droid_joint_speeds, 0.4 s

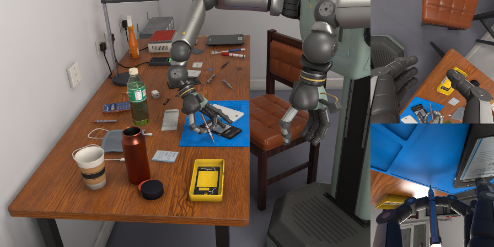R joints 100 42 -126 94 -32 38 -44, 524 -114 43, -18 63 -75, -96 -27 0, 5, tips 0 -13 129, 23 81 144, 0 10 131, -23 81 144. L joints 139 55 -126 125 -76 15 -26, 472 291 216, 18 0 -98, 98 -2 18, 52, tips 0 36 145, 23 -34 146, 0 -34 146, -23 -34 146. Torso joints 628. Base. Camera 1056 971 770, -33 -80 -49, -90 42 -8

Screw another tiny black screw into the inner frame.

[0.01, 0.00, 0.01, 0.01, -0.01, 0.00, 0.01, 1.00, 0.000, 0.000, 0.000, 0.000, 0.000, 0.000, 0.000, 0.000, 0.000, 0.000, 0.000, 0.000, 0.00, 0.00, 0.00, 0.00, 0.00, 0.00, 0.00, 0.59, 0.000, 0.000, 0.000, 0.000, 0.000, 0.000, 0.000, 0.000, 0.000, 0.000, 0.000, 0.000, 0.000, 0.000, 0.000, 0.000]
